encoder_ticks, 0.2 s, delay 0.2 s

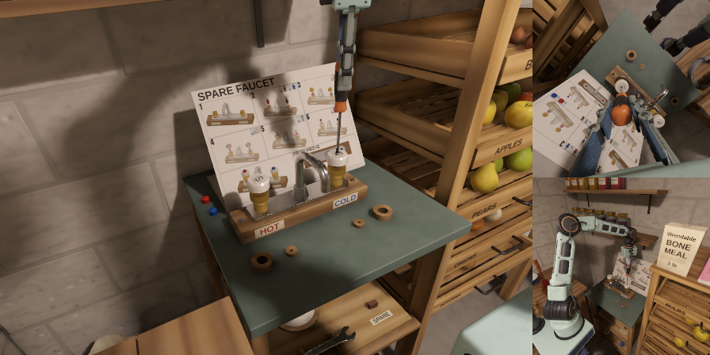R joints -34 29 -53 92 25 71 97, 529 -37 301, 2 1 -100, -86 52 -1, 31. Torso joints 402. Base. Camera 24 357 474, 78 -32 -54, -43 -90 -8
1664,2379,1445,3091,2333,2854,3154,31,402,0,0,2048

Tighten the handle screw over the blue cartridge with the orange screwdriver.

1620,2396,1379,3088,2360,2870,3353,0,402,0,0,2048
